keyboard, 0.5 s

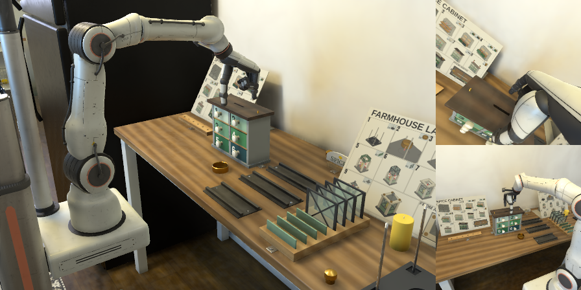R 71 466 1540, 0 100 2, 85 -1 53, 77, tips 22 -1 177, 22 133 179, 9 62 105, -14 57 94, -30 55 84. Base. Camera 694, -1 39 92, 100 2 0

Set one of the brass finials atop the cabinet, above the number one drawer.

> d97 r28 w3 i1 e9 j1 x31 thumb 0 20 0 index 0 -20 0
